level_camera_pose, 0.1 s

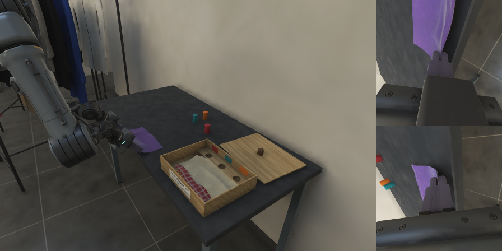R -225 616 885, 58 72 38, -60 70 -40, 2. L -340 615 1060, 58 72 38, -60 70 -39, 2. Base. Camera 1402, 0 48 88, 100 -1 0
R444654471558572538440570460002 L415654515558572538440570461002 B500500500

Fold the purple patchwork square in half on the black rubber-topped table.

R442655470559571539441571461004 L413655514559571539441571461003
